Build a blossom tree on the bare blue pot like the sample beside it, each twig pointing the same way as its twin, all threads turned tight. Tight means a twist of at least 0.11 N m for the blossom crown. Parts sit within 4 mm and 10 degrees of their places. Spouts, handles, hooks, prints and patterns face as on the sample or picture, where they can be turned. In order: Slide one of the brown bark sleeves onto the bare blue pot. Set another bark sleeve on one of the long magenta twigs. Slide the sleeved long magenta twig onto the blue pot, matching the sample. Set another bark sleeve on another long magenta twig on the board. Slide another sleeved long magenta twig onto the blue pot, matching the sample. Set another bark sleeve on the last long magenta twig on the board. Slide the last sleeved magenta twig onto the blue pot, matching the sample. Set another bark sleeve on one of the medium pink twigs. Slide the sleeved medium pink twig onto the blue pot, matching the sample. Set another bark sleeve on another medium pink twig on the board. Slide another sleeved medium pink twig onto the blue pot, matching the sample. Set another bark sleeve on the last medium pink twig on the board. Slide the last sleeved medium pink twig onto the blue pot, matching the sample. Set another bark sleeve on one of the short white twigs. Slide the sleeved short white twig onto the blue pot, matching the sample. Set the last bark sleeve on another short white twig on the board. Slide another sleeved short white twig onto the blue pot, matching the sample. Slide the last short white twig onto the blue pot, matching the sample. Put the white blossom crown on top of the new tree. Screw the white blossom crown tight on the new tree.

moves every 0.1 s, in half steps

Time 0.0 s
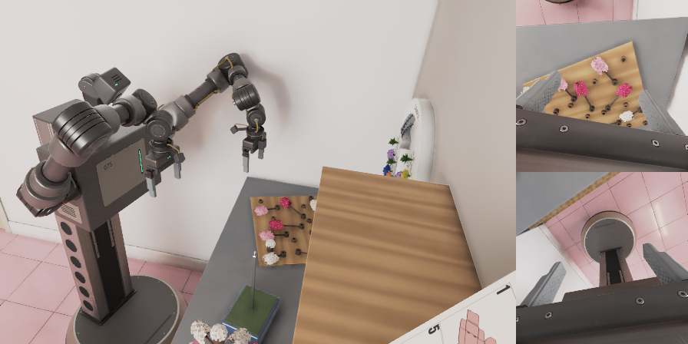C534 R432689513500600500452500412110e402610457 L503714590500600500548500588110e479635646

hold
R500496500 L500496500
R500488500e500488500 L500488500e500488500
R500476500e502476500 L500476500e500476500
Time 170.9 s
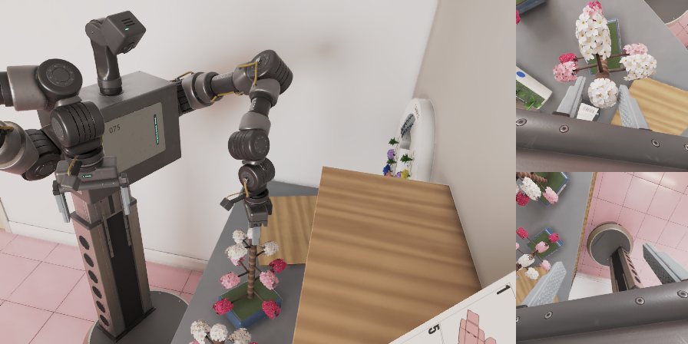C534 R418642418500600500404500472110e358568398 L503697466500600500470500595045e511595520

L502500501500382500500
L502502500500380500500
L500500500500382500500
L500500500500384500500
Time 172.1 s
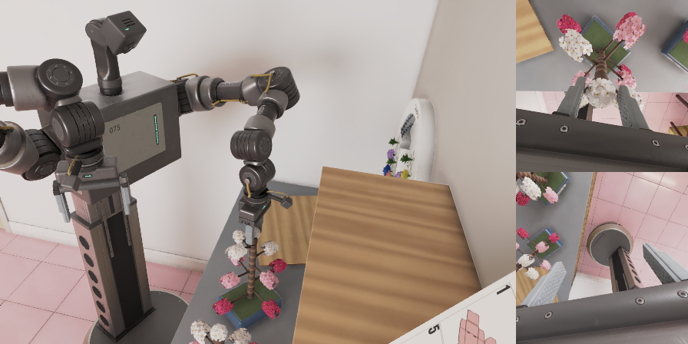C534 R418642418500600500404500472110e358568398 L504697466500600500468500405045e518607522

L500500500500384500500
L500500500500384500500e498496499
L500500502500382500500e498496499
L498500500500384500500e498498499
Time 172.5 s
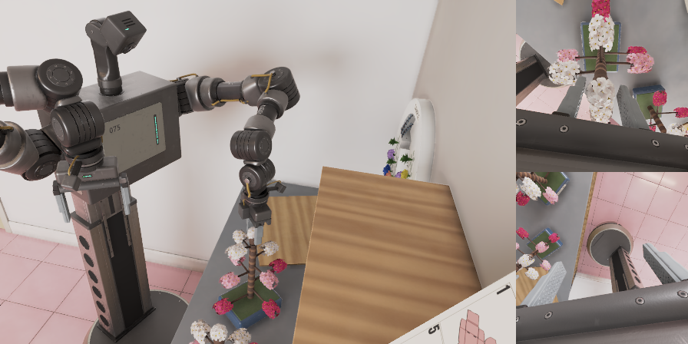C534 R418642418500600500404500472110e358568398 L504697466500600500548500412045e518606522

L500500500500384500500e498498499
L500500500500380500500
L500498500500382500500e500500500
L500500502500382502500e500498500
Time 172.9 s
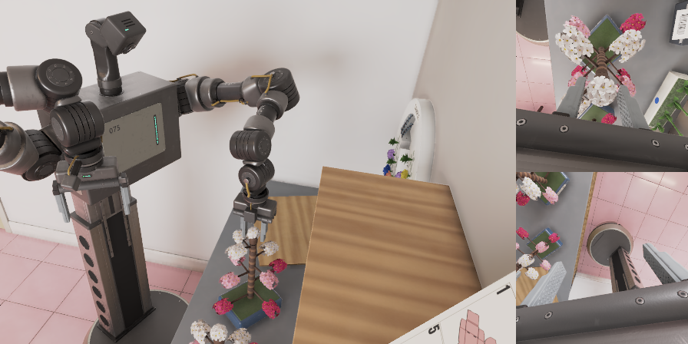C534 R418642418500600500404500472110e357568398 L504697466501600500597499476045e518607522

L500500500500390502488
L500500500500428500500
L500500500500472500500
hold
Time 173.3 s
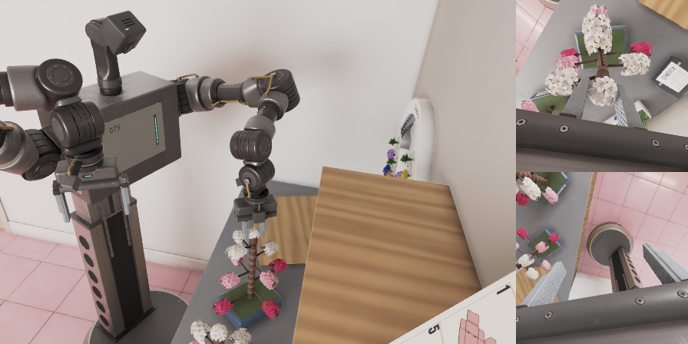C534 R418642418500600500404500472110e358568398 L503697466500600500596500528036e518608522

L500500502500508500496
L500500502500548500500
L500500502500592500500e491480498
L500500502500616500500
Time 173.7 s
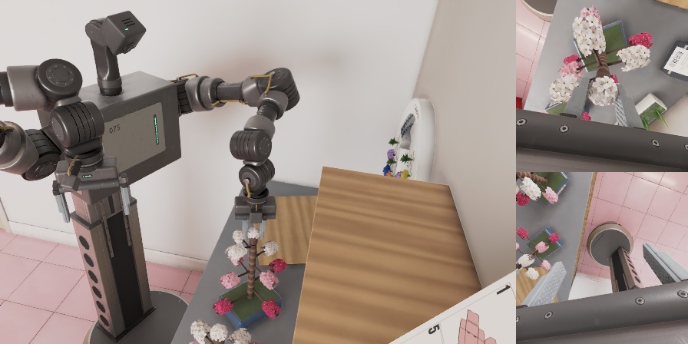C534 R418642418500600500404500472110e358568398 L503697466500600500600500497035e517606522

L502500501500620500500
L502500501500620500500e487474497
L504500501500622500500
L504500501500620498500
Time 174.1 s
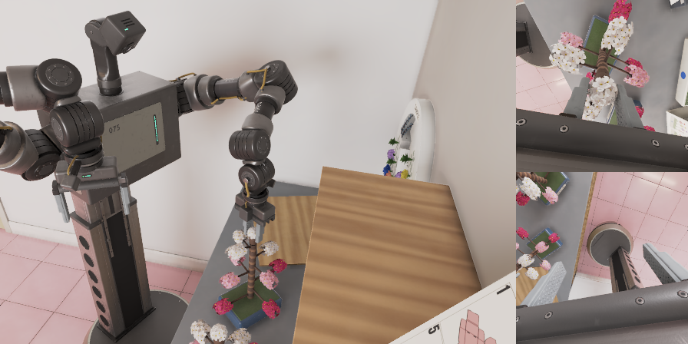C534 R418642418500600500404500472110e357568398 L503697466500600500564500423035e515601521

L504500499500622498500e482472494
L506500499500620498500
L506500499500620500500
L504500499500622500500e482474494
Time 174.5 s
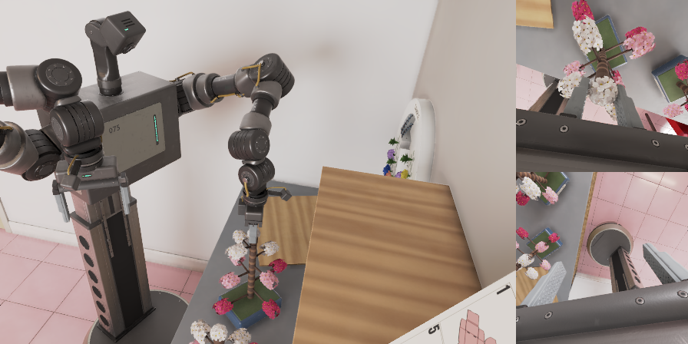C534 R418642418500600500404500472110e358568398 L503697466500600500485500401035e512597520

L503500497500622500500e486482495
L503500497498620499500
L503500497498620500500e500500500
L501500498500620500500
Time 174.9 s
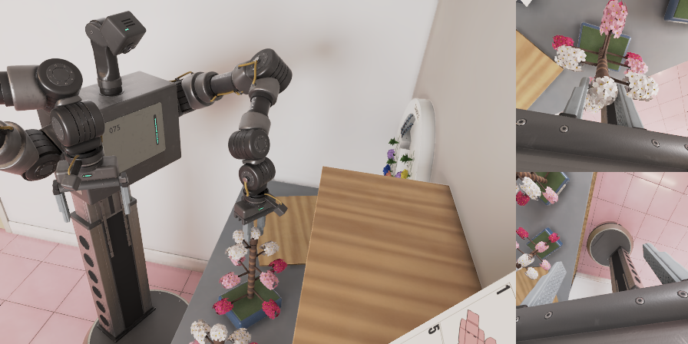C534 R418642418500600500404500472110e358568398 L503697466500600500415500447035e510594520

L501500496500622500500e502504500
L501500496498622500500
L501500496498622500500e502504501
L499500496498620500500e500500500
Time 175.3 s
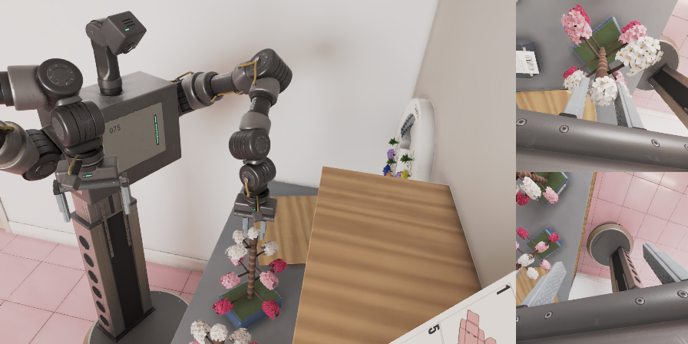C534 R418642418500600500404500472110e358568398 L504697466500600500404500529035e510594519

L499500496500622500500e502502500
L499500496500620500500
L499500496500620500500e500500500
L497500497500622500500e500502500
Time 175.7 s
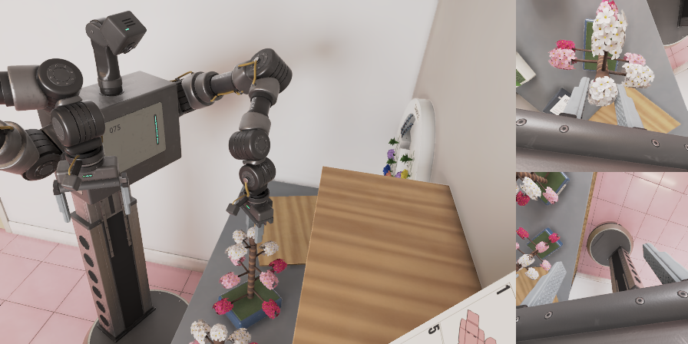C534 R418642418500600500404500472110e358568398 L504697466500600500459500591035e510594519

L497500497500614500500
L498500499500574500500
R500500500
hold
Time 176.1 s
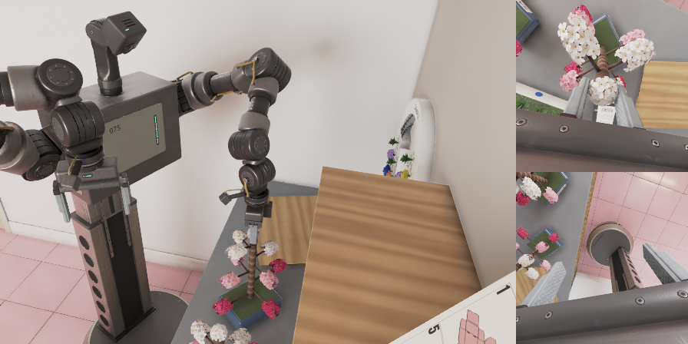C534 R418642418500600500404500472110e358568398 L504697466501600500512500599035e509593519

hold
L500500500500500500500 B500500500
hold
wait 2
L500500500500500500510
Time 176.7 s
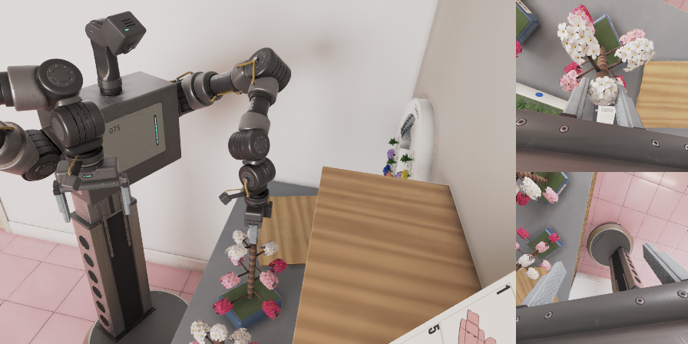C534 R418642418500600500404500472110e358568398 L504697466500600500512500599035e509593519

hold
hold
hold
L500500500500482500500
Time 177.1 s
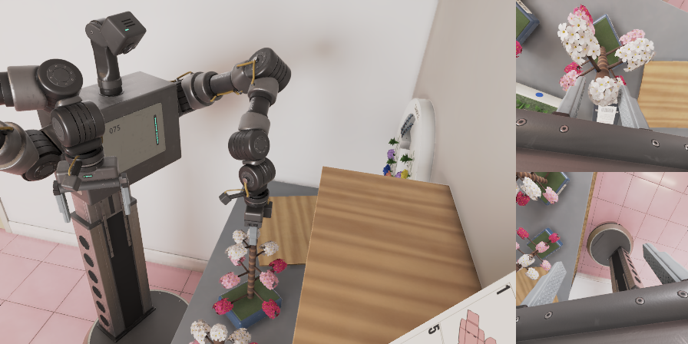C534 R418642418500600500404500472110e358568398 L504697466500600500512500599045e509593519

L500500502500438500500
L500500502498400500500
L500500500498384500500
L500500500500380500500
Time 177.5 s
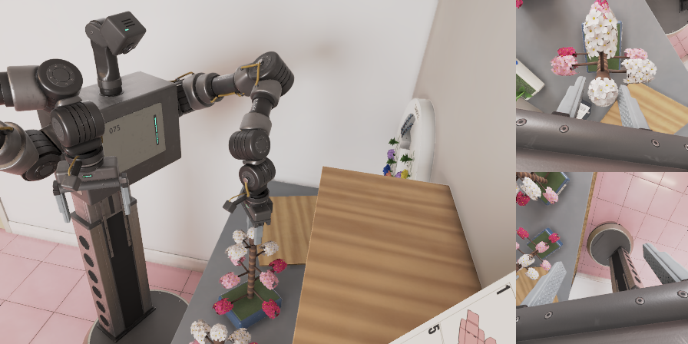C534 R418642418500600500404500472110e358568398 L504697466500600500455501589045e512596520

L500500500500378500500
L500500500500378500500e514520505
L500498500500382500500
L498500500500380500500
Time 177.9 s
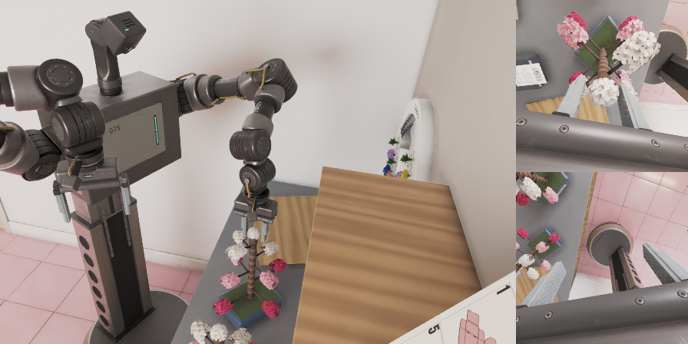C534 R418642418500600500404500472110e358568398 L504697466500600500403500524045e515601521

L500500502500380500500
L500500500500378500500
L500500500500378500500e509520502
L500500500500380500500e504512501
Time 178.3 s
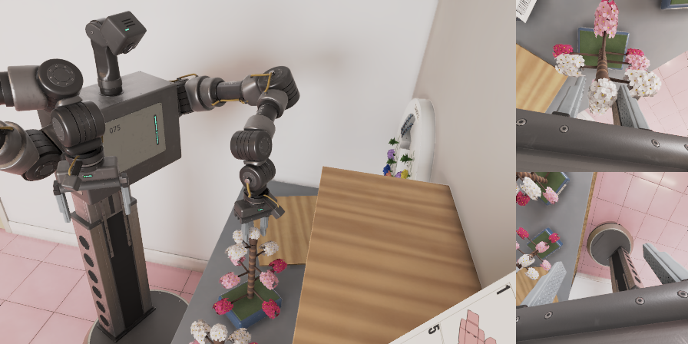C534 R419642418500600500404500472110e358568398 L504697466500600500418500443045e518606522

L500500500500380500500e500500500
L500500500500380500500
L498500500500380500500e498496499
L500500502500380500500
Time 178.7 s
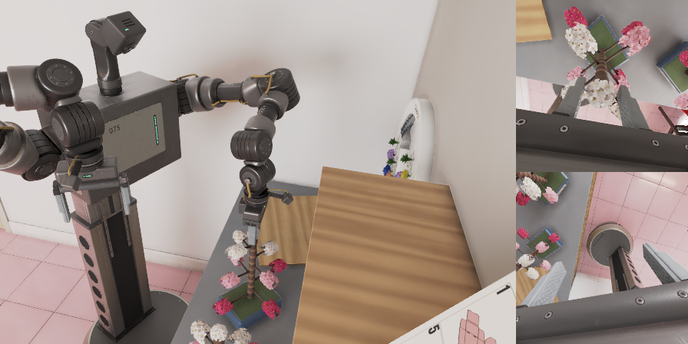C534 R418642418500600500404500472110e358568398 L504697466500600500489500401045e518607522

L500498500500380500500e495492497
L500500500500380500500e498494500
L500500500500378500500
L500500502500380500500e502504501
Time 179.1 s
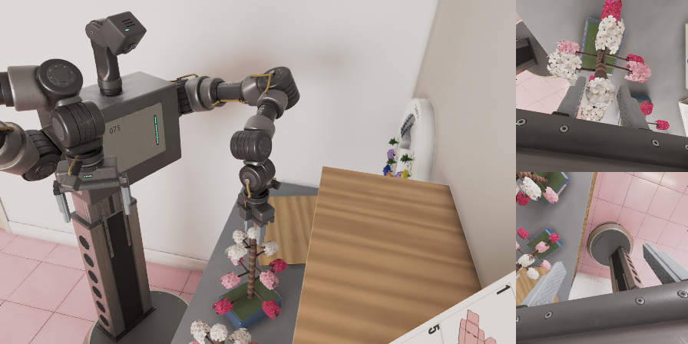C534 R418642418500600500404500472110e358568399 L504697466500600500568500426045e518607522

L500500500500380500500e500502498
L498500500500380500500e496490499
L498500500500380500500
L500498500500396500488e505508503
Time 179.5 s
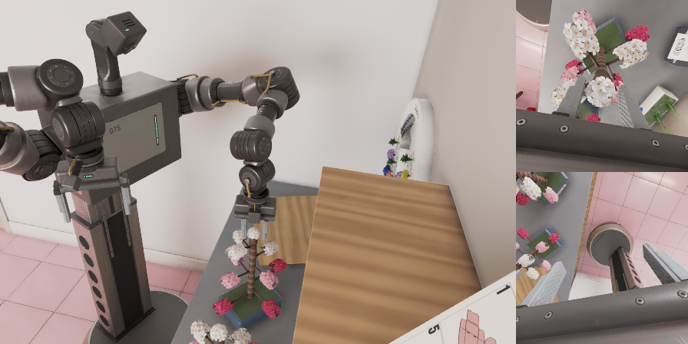C534 R419642418500600500404500472110e358568399 L504697466501600500600499502045e518607522

L500500500500440500500
hold
hold
L503500503500500500494
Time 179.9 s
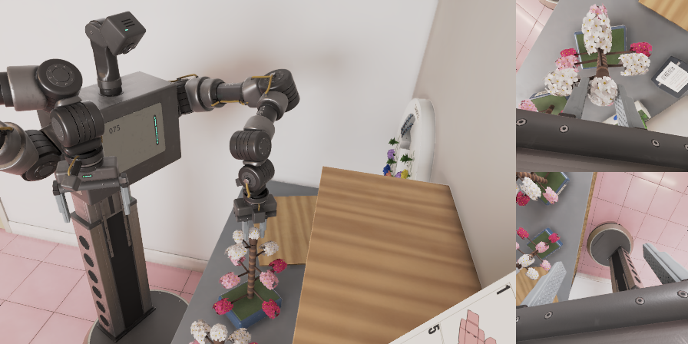C534 R418642417500600500404500472110e358568399 L503697466500600500596500528036e518608522

hold
L502500501500518500500
L502500501500562500500
L502500501500600500500e491478498
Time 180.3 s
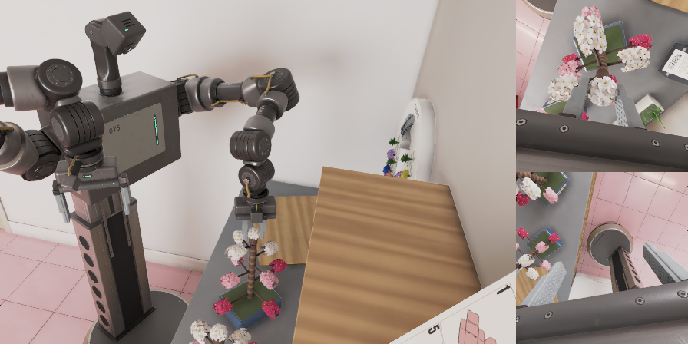C534 R418642418500600500404500472110e358568398 L503697466500600500600500501036e518607522

L503500503500618500500
L505500503500622500500
L505500503500622500500e484472496
L505500503502622500500
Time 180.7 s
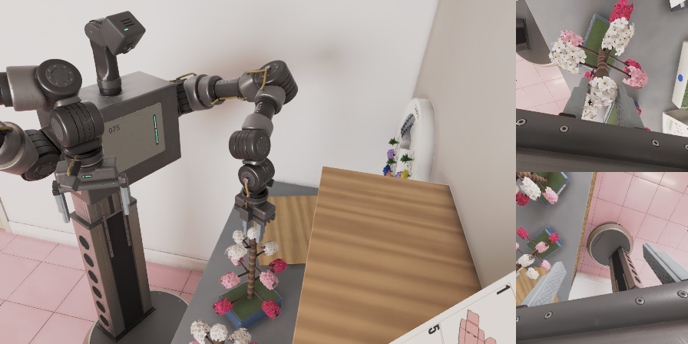C534 R418642418500600500404500472110e358568398 L503697466500600499567500426036e516602522

L506500500502622500500
L506500500500622500500
L506502500500622500500e482474494
L506502500500622498500
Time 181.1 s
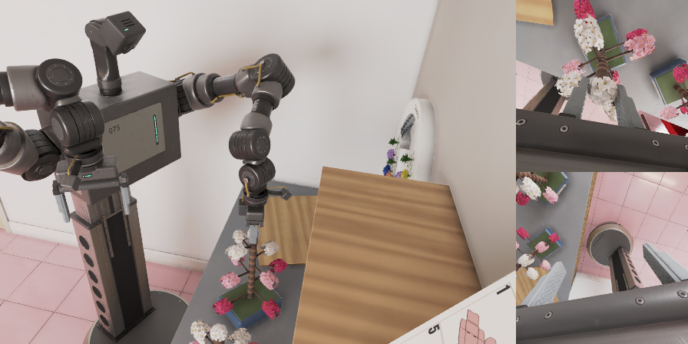C534 R418642418500600500404500472110e358568398 L503697466499600500489500401036e513597521

L506502500500624498500
L506502499500622498500e491488496
L506502499500622498500
L505502497500622498500e500500498
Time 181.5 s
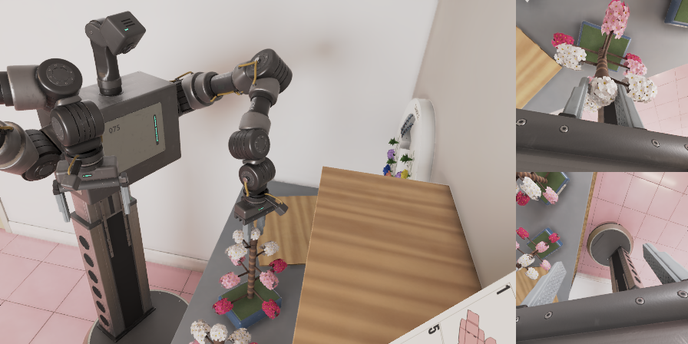C534 R418642418500600500404500472110e358568398 L503697467500600500418500443036e510594520

L505502497500622498500
L503502497500624500500e502504500
L503502497500622498500
L503502497500622498500e502504501
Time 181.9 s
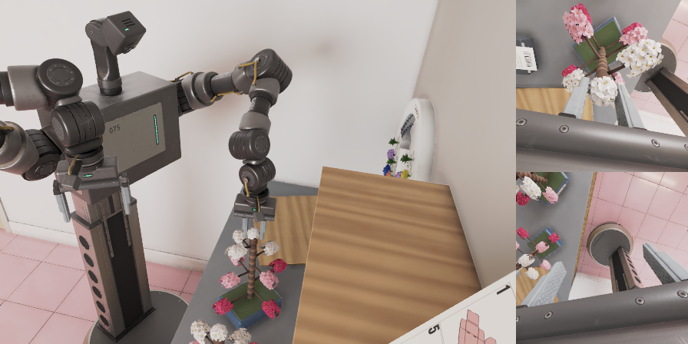C534 R418642418500600500404500472110e358568398 L504697467500600500403500524036e510594520

L503500495500622500500
L501500496500624500500e504506501
L501500496498624500500
L501500498498622500500e505504503
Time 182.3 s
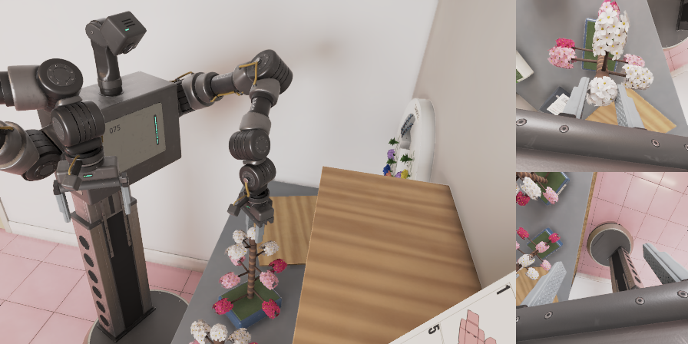C534 R419642418500600500404500472110e358568398 L504697466500600500454500589036e510594520

L500500498498622500500
L500500498500606500500
L500500498500558500500
L500500500500520500500
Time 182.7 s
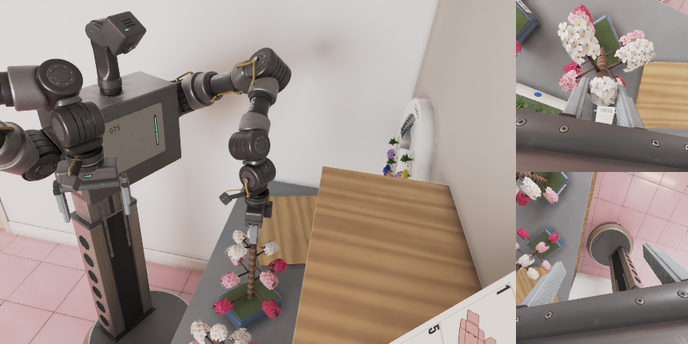C534 R418642418500600500404500472110e358568398 L504697466500600500511500599036e509593519

hold
hold
L500500500500500500510
L500500500498500500508
hold
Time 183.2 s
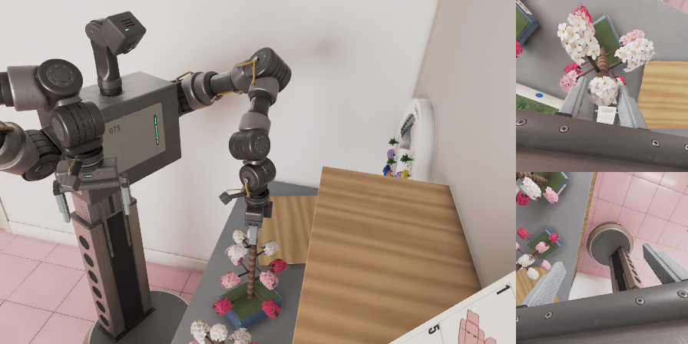C534 R418642418500600500404500472110e358568398 L504697466500600500512500599044e509593519

L500500500500500500500
L500500500500482500500
L500500500500438500500
L500502500500400500500
